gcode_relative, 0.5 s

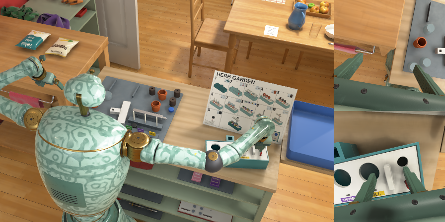R 404 -717 86, 17 5 -98, 27 -96 0, 59. L 361 332 226, 44 0 -90, 0 -100 0, 110. Base. Camera -709 -620 1391, 67 21 -72, 31 -95 2

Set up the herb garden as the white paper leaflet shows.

T1 G91 G1 X0.5 Y3.1 Z30.8 A0.0 B0.0 C0.0 S58.5
